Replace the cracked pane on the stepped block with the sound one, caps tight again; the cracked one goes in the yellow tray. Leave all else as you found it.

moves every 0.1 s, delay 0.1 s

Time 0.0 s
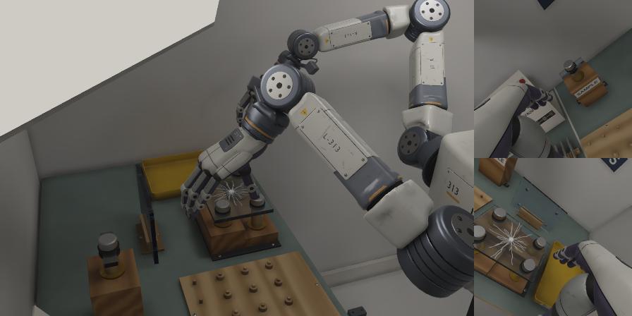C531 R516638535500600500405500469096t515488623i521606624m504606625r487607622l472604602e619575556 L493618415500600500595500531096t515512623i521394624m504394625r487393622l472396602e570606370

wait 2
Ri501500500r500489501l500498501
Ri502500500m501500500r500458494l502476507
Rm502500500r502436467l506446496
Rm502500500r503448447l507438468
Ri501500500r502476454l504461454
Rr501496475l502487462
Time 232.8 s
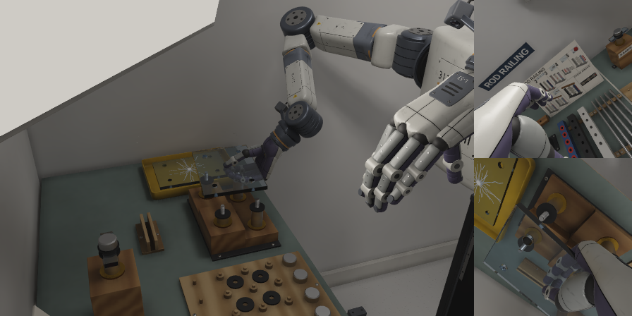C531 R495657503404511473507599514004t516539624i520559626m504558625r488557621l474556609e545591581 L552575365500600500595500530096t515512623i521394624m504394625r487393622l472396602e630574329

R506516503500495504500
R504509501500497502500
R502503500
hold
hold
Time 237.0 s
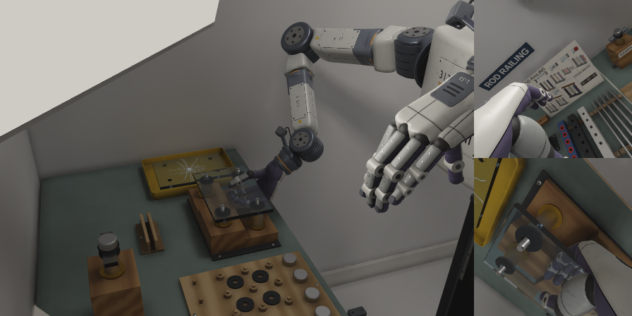C531 R497673505406507468503599514026t515528624i522568625m504569625r488567621l473567609e544599580 L552575364500600500595500531096t515512623i521394624m504394625r487393622l472396602e630574329

R503501502499500500500i499498500
R508502504496500501500t500501500m500498500l500500501
R513502507493500501500
R517502508491500501500e519505516
R519501510492501499500e521504517
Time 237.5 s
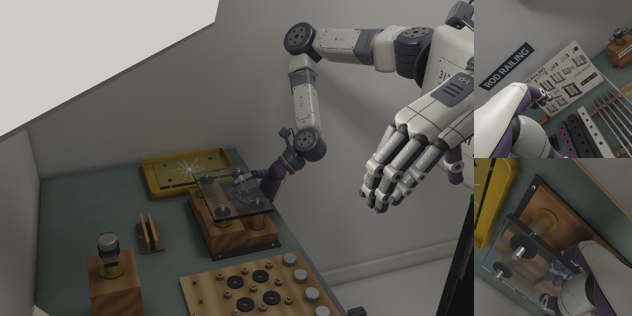C531 R501673507406504467502600507023t515528625i521566625m504566625r488566621l473568610e549600583 L552575364500600500595500531096t515512623i521394624m504394625r487393622l472396602e630574329

R522501510495501496500
R524499509499500493500
R528499509502500490500
R528497509504500487500
R528497510506500482500
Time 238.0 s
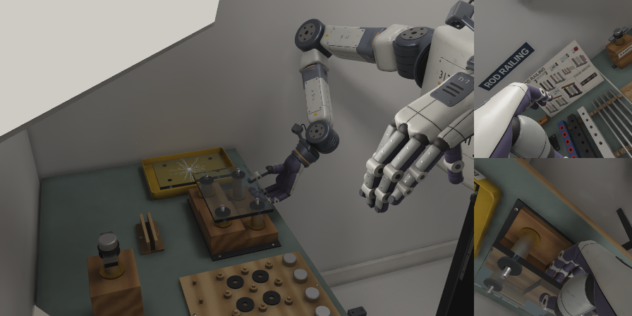C531 R514674512407518468517598506023t515528625i521566625m504566625r488566621l473568610e557598590 L552575364500600500595500531096t515512623i521394624m504394625r487393622l472396602e630574329

R524494508508500477500
R518491504509501473500
R511484498509502471500
R506476492509504470500
R502471487508506470500e469481479
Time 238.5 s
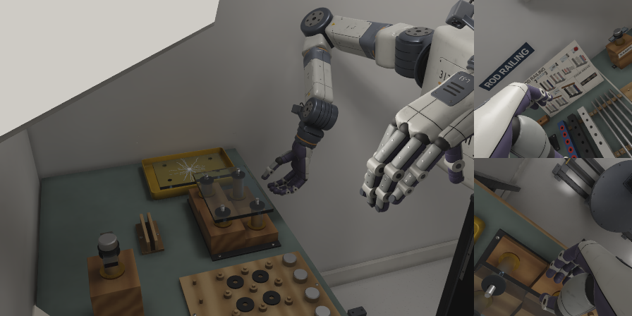C531 R522668513424561477559579517023t515528625i521566625m504566625r488566621l473568610e557590591 L552575364500600500595500531096t515512623i521394624m504394625r487393622l472396602e630574329

R498470479506511471500
R494471472504516473500
R490476461502523476500
R486481454500529478500
R484484449499532480500
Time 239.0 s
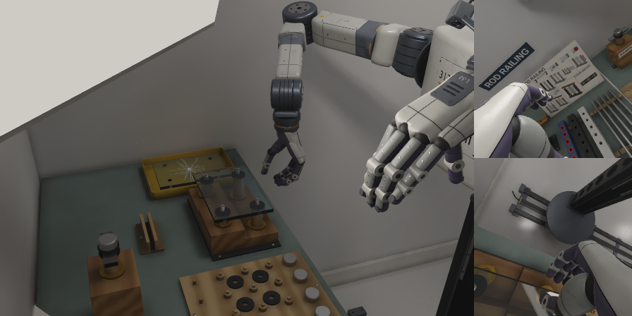C531 R520658500449586498586551499023t515528625i521566625m504566625r488566621l473568610e538583574 L552575364500600500595500531096t515512623i521394624m504394625r487393622l472396602e630574329

R485486452499531482500
R488489462499524486500e479498466
R492493476499516491500
R496497488499508496500
hold
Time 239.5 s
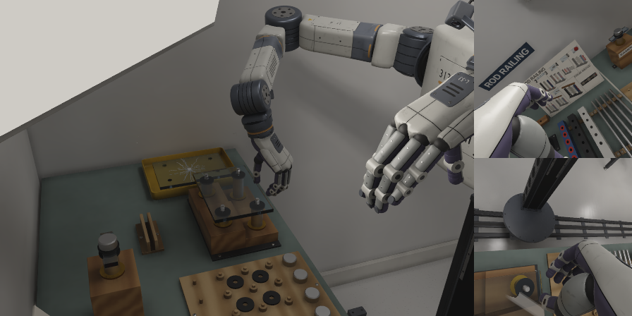C531 R516654484471595511589531466023t515528625i521566625m504566625r488566621l473568610e528583559 L552575364500600500595500531096t515512623i521394624m504394625r487393622l472396602e630573329

R500500500
hold
R500499500500500500500
hold
R500500500
Rt500495501i500506502m500495497r500499500
Rt500482502i498520503m501483484r501487492l501496499
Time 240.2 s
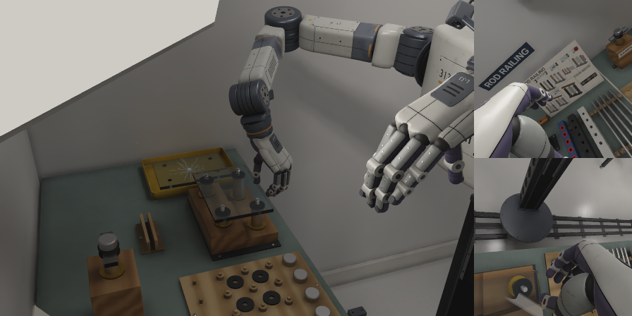C531 R516654484471595511589531466023t515528625i521566625m504566625r488566621l473568610e528583559 L552575364500600500595500531096t515512623i521394624m504394625r487393622l472396602e630573329

Rt500469500i496532500m502478466r501477475l505479486
Rt500466498i495532497m502485461r502475455l507470466
Rt500475497i496521496m501494470r501486457l505477457
Rm501499482r501498471l501492467
Rr500500491l500500482
